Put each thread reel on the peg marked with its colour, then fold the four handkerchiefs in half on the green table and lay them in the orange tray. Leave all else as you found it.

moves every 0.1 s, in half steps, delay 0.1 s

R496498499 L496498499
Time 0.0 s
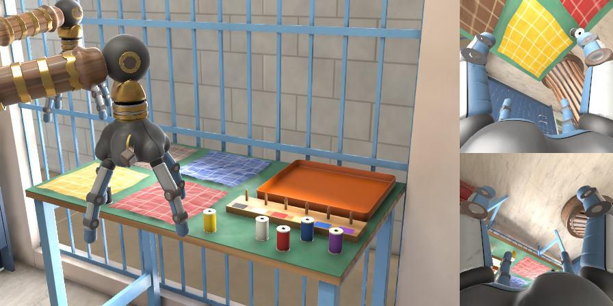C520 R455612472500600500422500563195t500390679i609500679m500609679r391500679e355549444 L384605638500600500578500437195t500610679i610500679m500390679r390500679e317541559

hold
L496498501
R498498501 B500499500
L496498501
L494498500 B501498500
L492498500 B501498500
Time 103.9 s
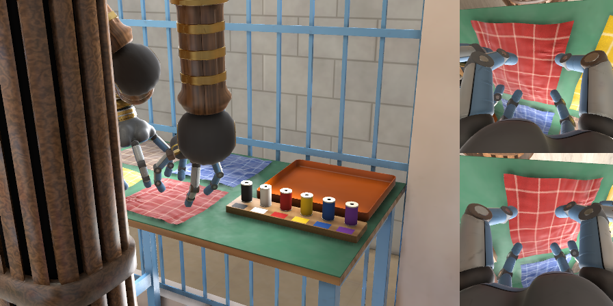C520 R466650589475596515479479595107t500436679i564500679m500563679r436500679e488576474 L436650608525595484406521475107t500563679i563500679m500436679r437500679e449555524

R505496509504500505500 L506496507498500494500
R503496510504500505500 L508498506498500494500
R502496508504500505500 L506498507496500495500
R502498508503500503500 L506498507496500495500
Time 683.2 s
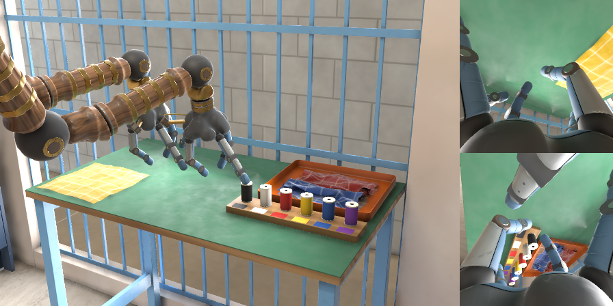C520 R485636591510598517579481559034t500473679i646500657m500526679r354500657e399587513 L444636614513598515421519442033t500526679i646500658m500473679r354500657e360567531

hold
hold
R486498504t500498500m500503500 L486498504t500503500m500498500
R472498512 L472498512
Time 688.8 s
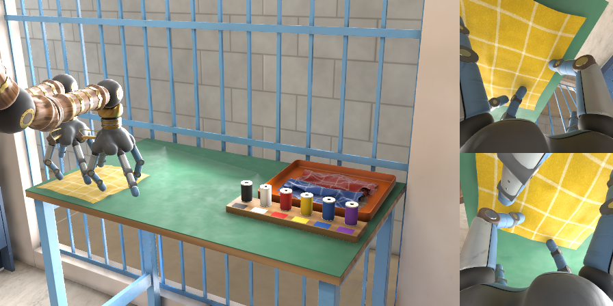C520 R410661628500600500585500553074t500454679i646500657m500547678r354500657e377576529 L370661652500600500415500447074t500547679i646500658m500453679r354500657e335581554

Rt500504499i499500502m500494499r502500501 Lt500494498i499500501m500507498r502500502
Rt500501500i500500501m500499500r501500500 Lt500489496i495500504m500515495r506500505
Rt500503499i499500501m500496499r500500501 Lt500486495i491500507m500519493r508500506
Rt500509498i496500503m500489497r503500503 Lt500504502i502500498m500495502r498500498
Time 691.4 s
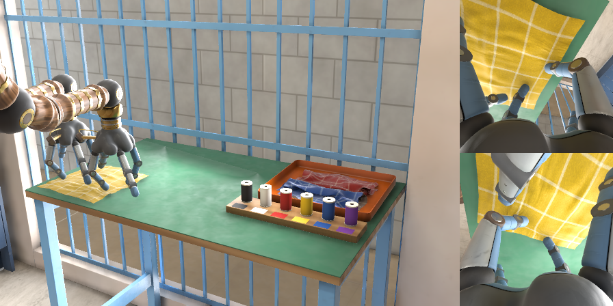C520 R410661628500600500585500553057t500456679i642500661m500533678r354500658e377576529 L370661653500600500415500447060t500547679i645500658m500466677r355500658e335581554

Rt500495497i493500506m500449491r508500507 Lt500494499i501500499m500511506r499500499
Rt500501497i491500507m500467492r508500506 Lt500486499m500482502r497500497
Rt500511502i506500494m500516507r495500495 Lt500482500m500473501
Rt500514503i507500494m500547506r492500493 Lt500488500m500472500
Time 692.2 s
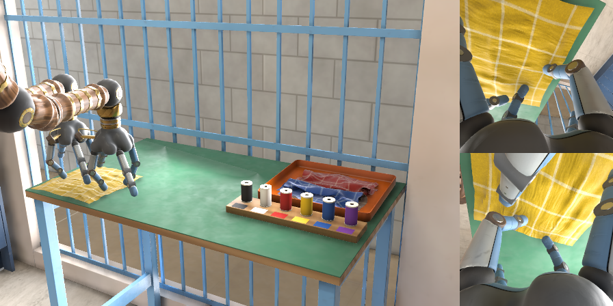C520 R409661628499600499585501553052t500465680i645500658m500536679r354500657e377576530 L370661652499600499415499447050t500532678i646500657m500462678r354500657e335581555

Rt500506498m500501500 Lt500505500
Rt500503498m500499500 Lm499502500
hold
Rt500499499m500500501
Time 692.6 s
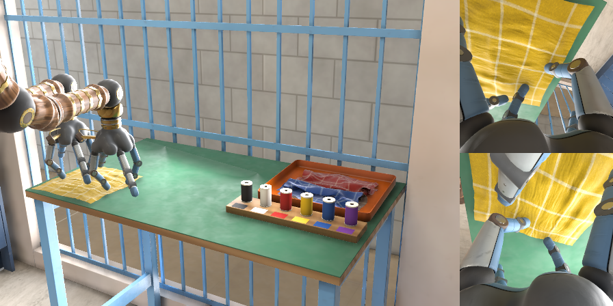C520 R410661628500600500585500553048t500468678i646500658m500536678r354500657e377576529 L370661652500600500415500447054t500536679i646500657m500463679r354500657e335581554

Rt500498499
R501496496t500498500 L499494496502498499500
R498488494502498499500t500496501 L499486496t500501500m499501499
R496488495t500491501m499508501 L497486497502498499500t500507501m500493500
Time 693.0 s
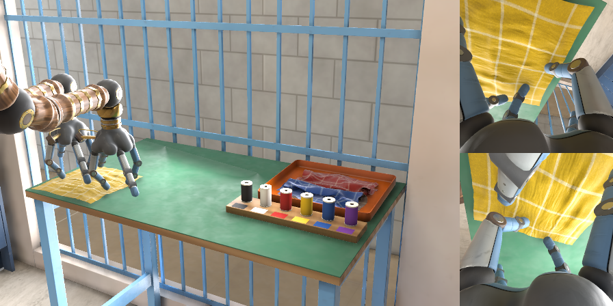C520 R410660628501600501584499554051t500466678i646500658m500537679r354500657e376577528 L370660652500600500416500447053t500537679i646500657m500464679r354500657e335582553

R495494497t500489501m500508500 L495492495t500508500m500492500
R493498498 L492498492t500506500
R493498498 L492498492
R493498498 L492498492
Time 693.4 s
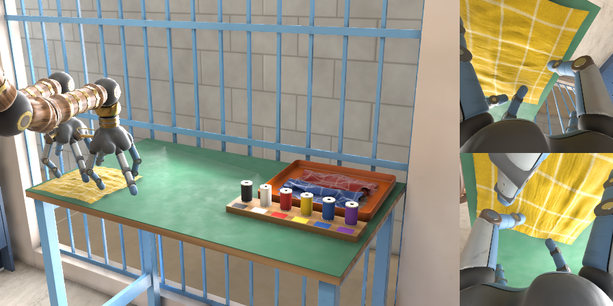C520 R409660628501600501584499554069t500455679i646500658m500544679r354500657e376578528 L368659651500600501416501446068t500544679i646500657m500456679r354500657e333583552

R493498498 L492498492
R493498498 L492498492
R495498497 L492498492
R497502497 L495500495
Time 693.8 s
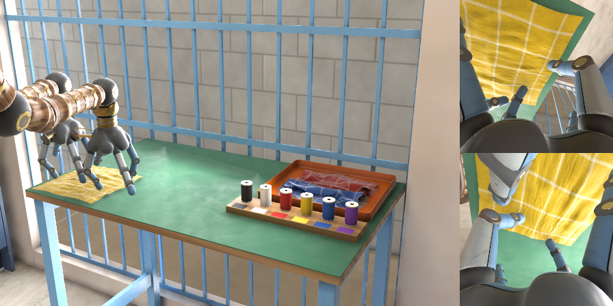C520 R407660628501600501584499554070t500455679i646500658m500545679r354500657e375578527 L366659650500600501416501446069t500545679i646500657m500456679r354500657e332585550

R499504496 L497504497
R499506496 L499506498
R499506498 L499508498
R499504498 L499506498
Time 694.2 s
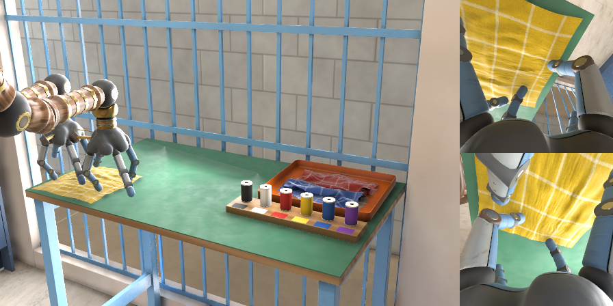C520 R407661627500600501584499554070t500455679i646500658m500545679r354500657e375578527 L366661650500600501416501446069t500545679i646500657m500456679r354500657e332585550

R501506498
L501502498
R499508498501500498500
L499504498
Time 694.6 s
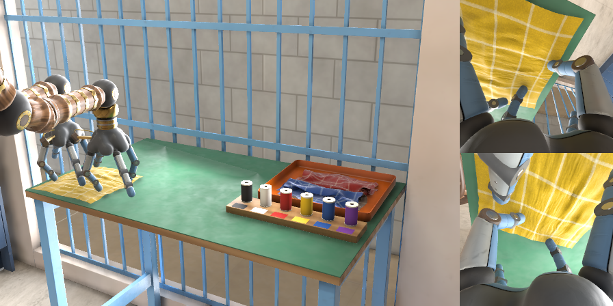C520 R407661628500600501584499554070t500455679i646500658m500544679r354500657e376577528 L366661650500600501416500446069t500544679i646500657m500456679r354500657e332584551

hold
Lm501499500
hold
Rt500501500m500499500 Lm501501500
Rt500503499m500495499r501500501 Lt500497500i499500501m500505499r501500501
Rt500510497i497500503m500486495r505500505 Lt500492498i496500504m500513496r506500505
Rt500516494i493500506m500477491r507500506 L501502498t500486495i493500506m500521492r507500506
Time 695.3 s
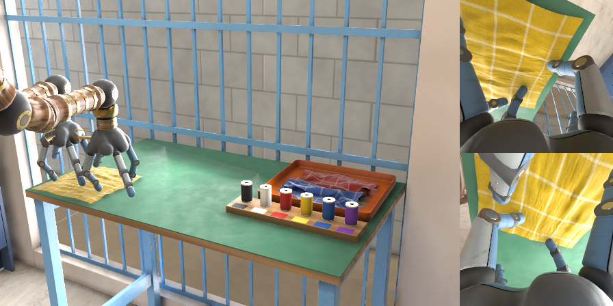C520 R407661628500600501584499554068t500455678i646500658m500543678r354500658e376577528 L366661650500600501416500446066t500544678i645500658m500458678r355500658e332584551

Rt500516494i491500508m500481492r508500507 Lt500501501i498500502m500496502r500500501
Rt500494503i503500497m500511505r495500496 Li504500497m500489504r496500496
R501500496r495500496 Lt500509503
Rt500486506i508500493r495500496 Lt500508503
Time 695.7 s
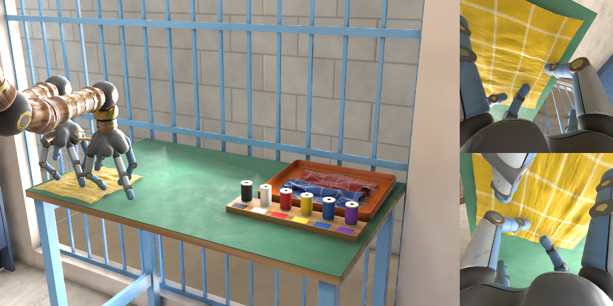C520 R407662628501600501584499554045t500467675i640500663m500532675r359500662e376577528 L366662650500600501416501446057t500538677i645500659m500461678r356500659e332585551

R499498496t500488505i505500496m500509503r496500496 L499498498t500507502m500496501r498500499
Rt500488504i504500496m500508502 L499498498t500506502
Rt500489503r496500496 Lt500505501m500499500
Rt500490503i501500499m500503500r497500497 Lt500504501
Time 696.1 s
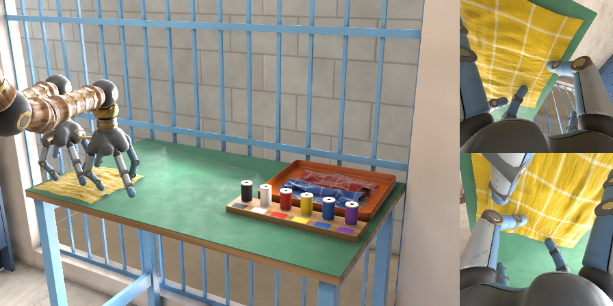C520 R408661628501600501584498554064t500460678i645500658m500543679r358500661e376577528 L366661650500600501416501446066t500543679i646500657m500456679r353500657e332584551

Rt500490503 Lm500501500
Rt500495502m500499500r496500496 Lt500501501m500502500
R494504493498500501500t500502500i499500501m500493498r496500496 L497500497t500497499i499500501m500505498r501500501
R490506492t500510497i494500505m500483494r499500499 L497502497t500499500i499500500m500501500r501500500
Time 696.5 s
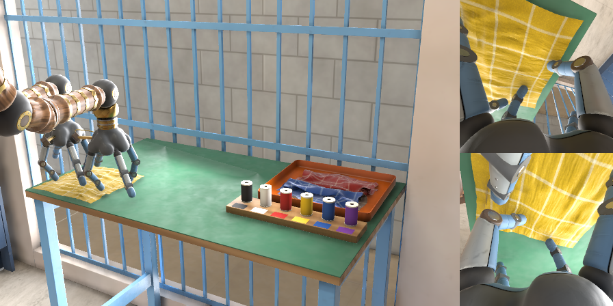C520 R407661628501600501584499554064t500460678i646500657m500543679r359500662e376577528 L366661650500600501416500446064t500542679i646500657m500459678r354500657e332585551

R490506492499498502500t500518493i493500506m500472488r502500502 L497502497t500499500m500501500
Rt500520491i492500506m500470486r505500504 Lt500492497i498500502m500512496r502500501
Rt500492504i504500496m500511506r497500497 Lt500501501i503500497m500500501r497500497
Rr494500495 Lt500499500m500503500
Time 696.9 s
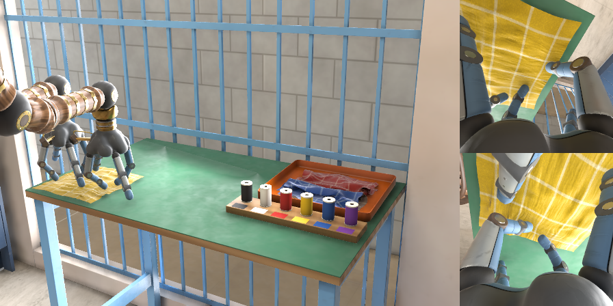C520 R406662627500600500584500555022t500476672i639500663m500517669r363500665e376577528 L366662650500600501416500446052t500537677i642500661m500465677r361500663e332585550

Rr491500492 Lt500491497i501500499m500512495r497500497
Rt500489504 L499500498t500503501i504500496m500499500r494500495
Rt500492502m500508502r498500498 Lt500503502i503500497m500495502
Rm500508503r496500496 Lt500505503i505500496r492500493
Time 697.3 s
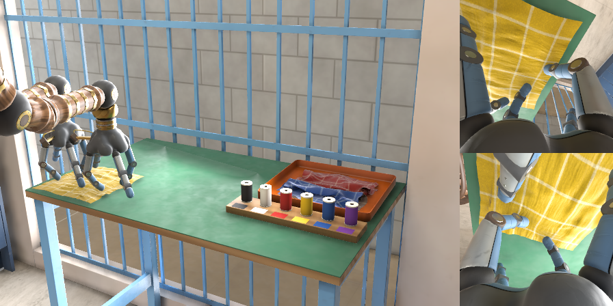C520 R406661627500600500584500555052t500464677i645500657m500536678r357500660e375577528 L366662650500600501416501446053t500536677i641500662m500464678r356500659e332585550

R499498498t500493501m500507502 Lt500504502r497500497
Rr496500496 Lt500504502
Rm500507502 Li504500496m500498501
Rt500501501r496500496 Lt500505502
Rt500502501r497500497 Li503500497
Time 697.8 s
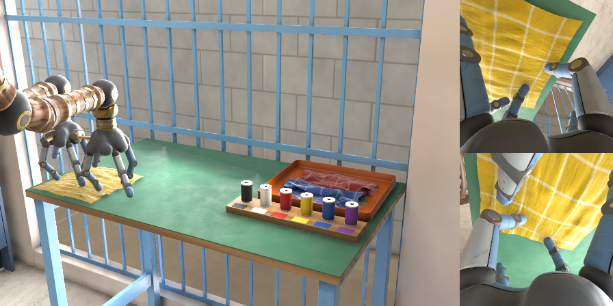C520 R406661628500600500584500555061t500459679i645500657m500539679r357500660e375577528 L366661650500600501416501446055t500537678i643500660m500462679r354500657e332585550

R501500498 Lt500502501i503500497m500501500
R506502498t500502500 Lt500496499i501500499m500508497r503500503
R506504498t500503500m500504502 L499504498t500489496i498500502m500518493r507500506
Rr497500497 Lt500481491i495500504m500528486r507500506
Lt500481491i493500505m500524487r508500506
